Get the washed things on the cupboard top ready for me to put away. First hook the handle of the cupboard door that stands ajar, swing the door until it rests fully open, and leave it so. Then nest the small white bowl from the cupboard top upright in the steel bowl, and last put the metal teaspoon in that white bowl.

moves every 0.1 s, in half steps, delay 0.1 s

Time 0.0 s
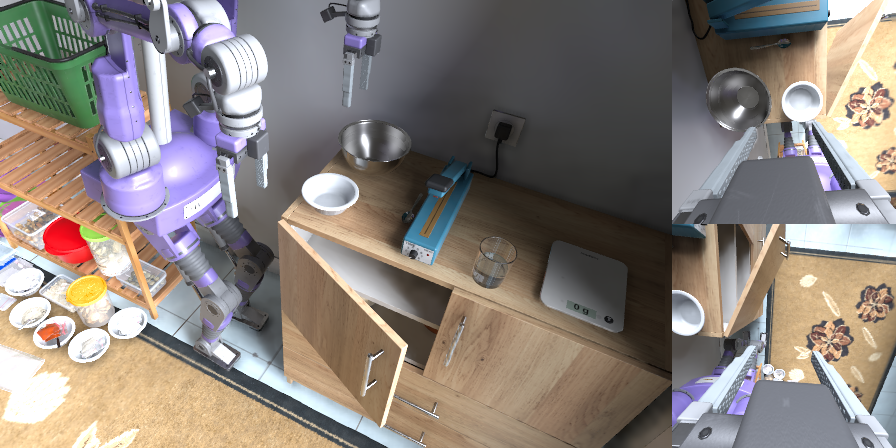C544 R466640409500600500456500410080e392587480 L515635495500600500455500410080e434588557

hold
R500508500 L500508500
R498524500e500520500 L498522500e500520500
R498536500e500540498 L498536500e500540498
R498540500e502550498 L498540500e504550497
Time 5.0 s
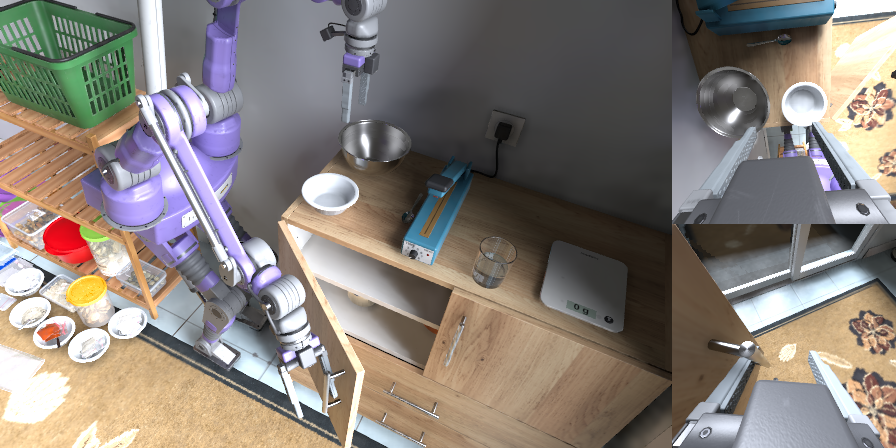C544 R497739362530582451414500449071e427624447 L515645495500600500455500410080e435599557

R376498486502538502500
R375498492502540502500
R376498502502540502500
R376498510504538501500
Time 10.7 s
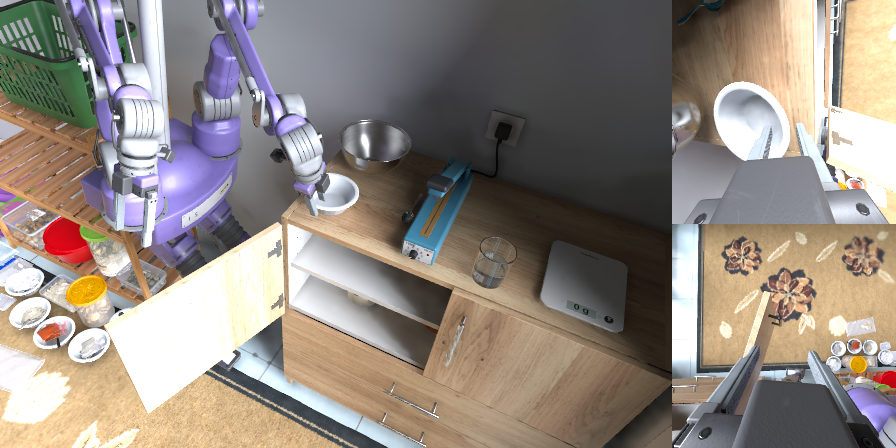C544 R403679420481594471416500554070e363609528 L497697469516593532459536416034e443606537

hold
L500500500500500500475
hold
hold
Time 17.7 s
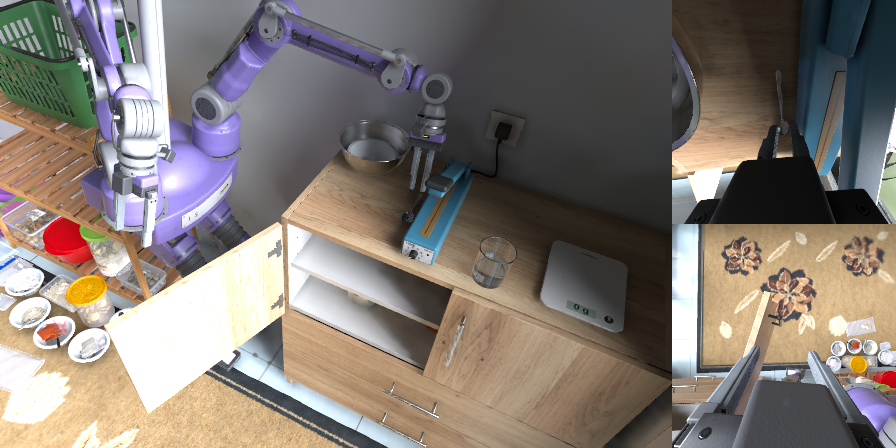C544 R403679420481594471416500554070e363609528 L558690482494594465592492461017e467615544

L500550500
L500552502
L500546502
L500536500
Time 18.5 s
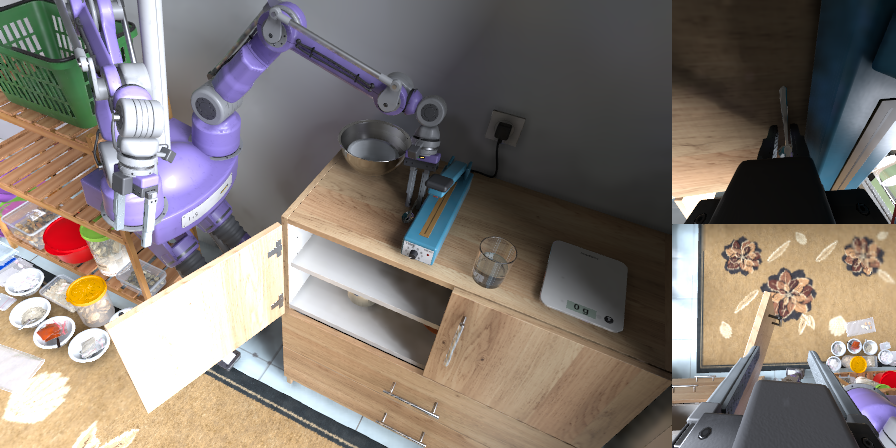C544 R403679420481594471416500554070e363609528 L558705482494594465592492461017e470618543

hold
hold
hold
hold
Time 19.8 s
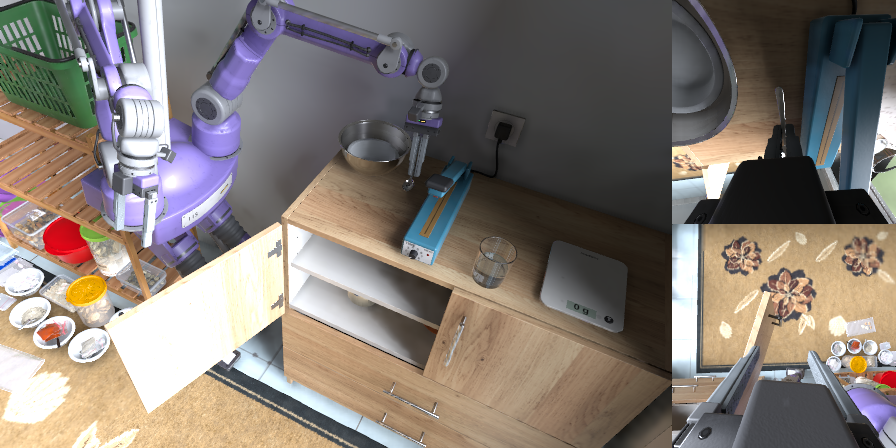C544 R403679420481594471416500554070e363609528 L554681489494594467592492461005e463612547

L460442584519502491500
L454466598527502489500
L452484604530504486500
L451496602532504486500
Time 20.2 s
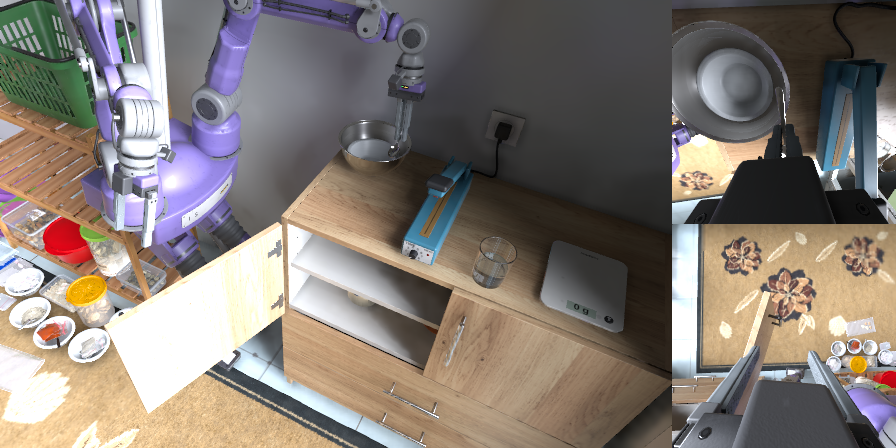C544 R403679420481594471416500554070e363609528 L545669509501598482590491458005e448603553

L457500589532504486500
L466500573530504486500
L477500551525504490500
L487502529519502493500
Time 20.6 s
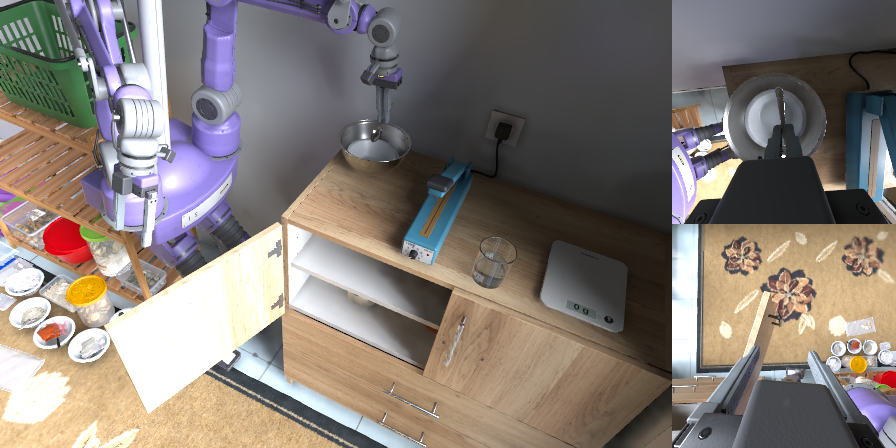C544 R403679420481594471416500554070e363609528 L536669528513599506588492453005e430598560

L494500513
L498500502
hold
hold
L500518500
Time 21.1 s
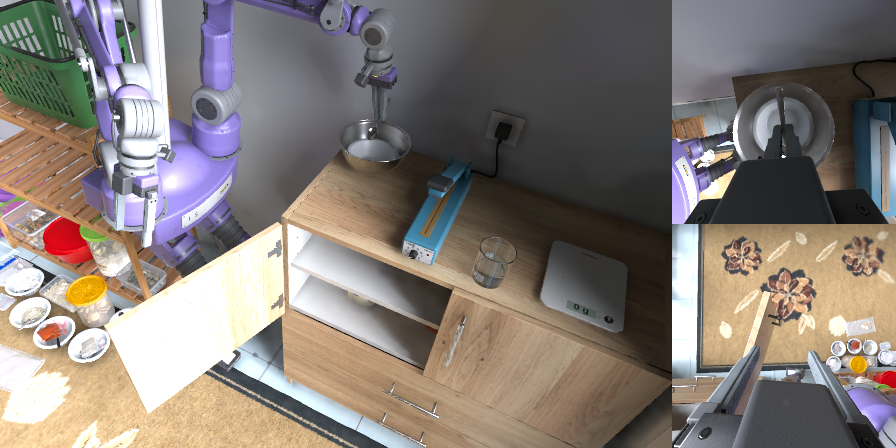C544 R403679420481594471416500554070e363609528 L535669530514598511588493452005e429598560

L500536500
L500556500
L500568500
L500566500
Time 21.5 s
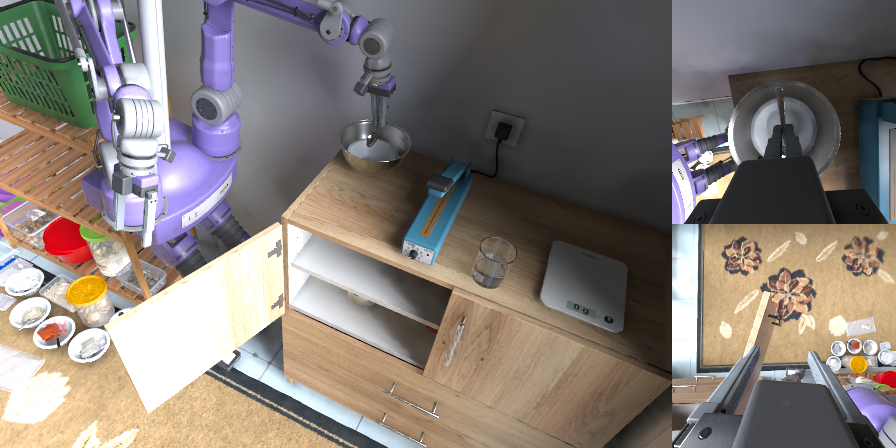C544 R403679420481594471416500554070e363609528 L535677530514598511588492452005e430598560

L502556500
L500546500
L500538500
L500532500
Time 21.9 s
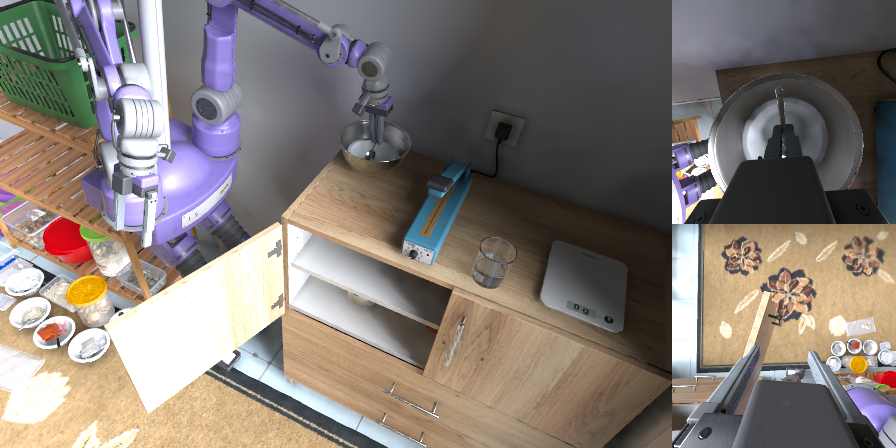C544 R403679420481594471416500554070e363609528 L535690530514598511588493452005e433598559

L500526500
L500516500
hold
hold
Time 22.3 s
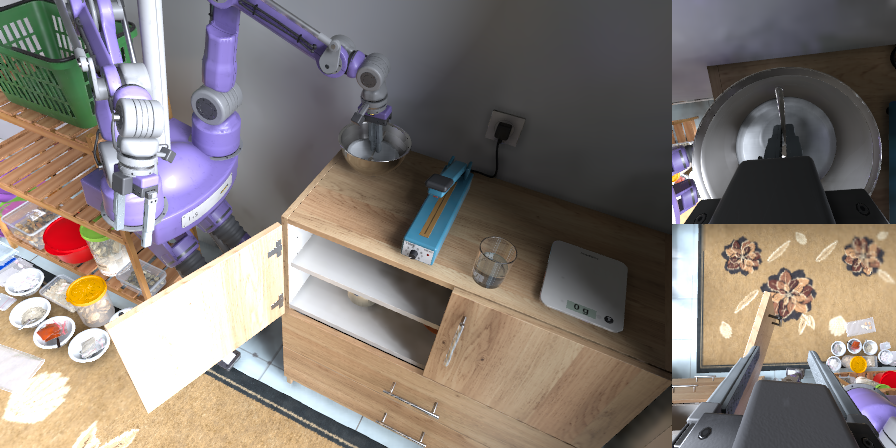C544 R403679420481594471416500554070e363609528 L535695530514598510588493452005e435599558

L500500500502500500515
hold
hold
hold
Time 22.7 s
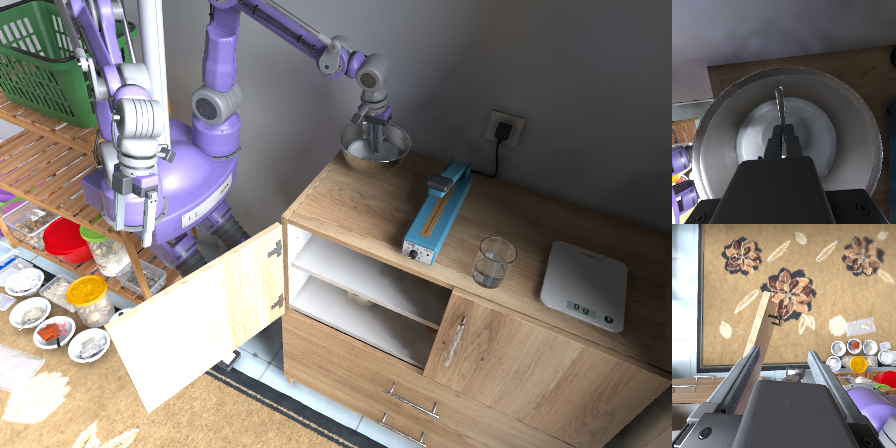C544 R403679420481594471416500554070e363609528 L535695530514598511588493452012e435599558

L500496500
L498476498
L495454497498500500508
L493432495
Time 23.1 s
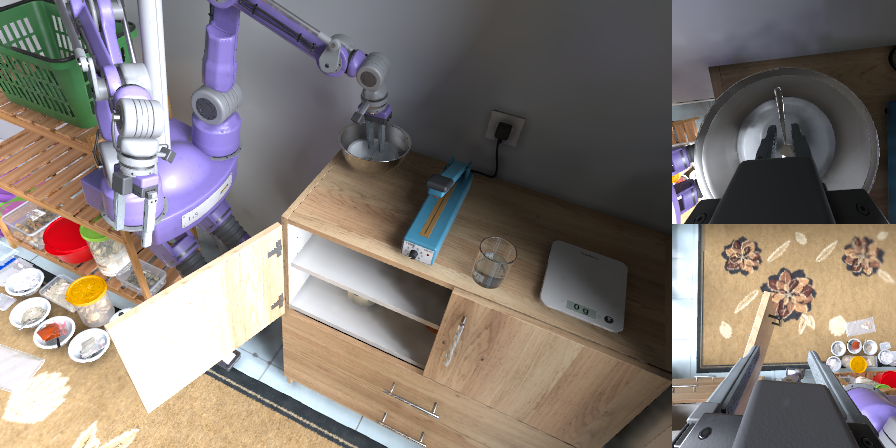C544 R403679420481594471416500554070e363609528 L535692530514598511588493452026e433598559

L493416493498500502520
L494404489497500505500
L495398485495502507528
L495402485492502512500
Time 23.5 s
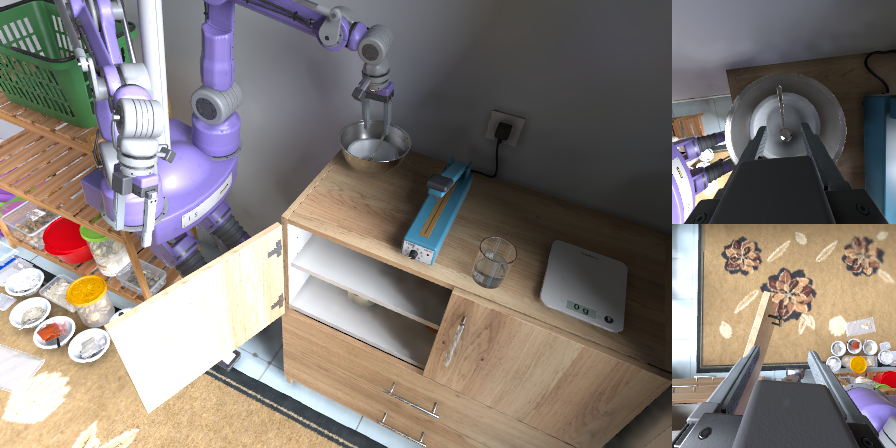C544 R403679420481594471416500554070e363609528 L533675528512599509588493452048e430598560

L497412484492500512518
L500434488494500509500
L499456492495500507500
L499478496
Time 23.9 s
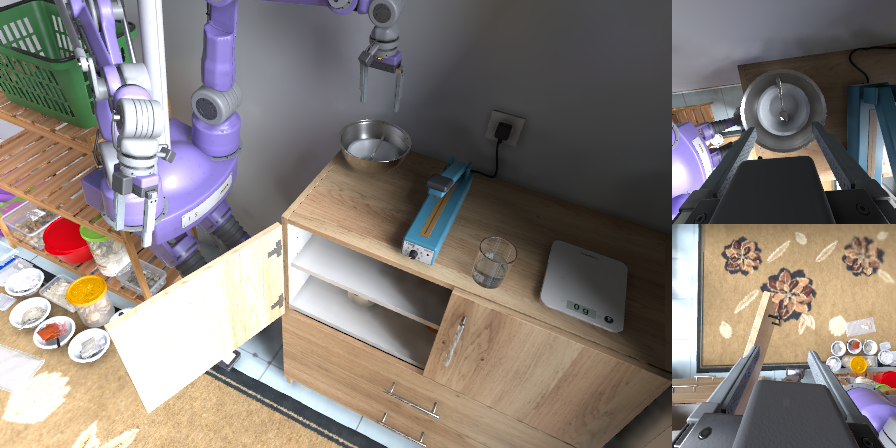C544 R403679420481594471416500554070e363609528 L533655525504600503588498452080e434598558

L500494498
hold
hold
hold
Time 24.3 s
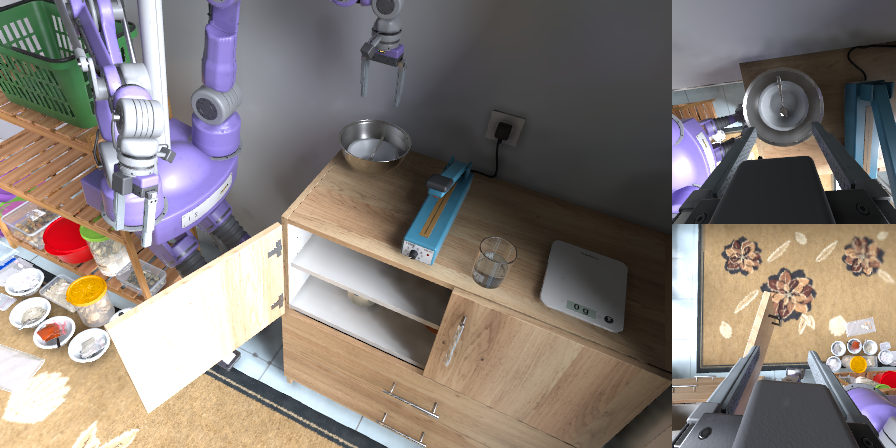C544 R403679420481594471416500554070e363609528 L532653524503600503588498452080e434599558

hold
hold
hold
hold
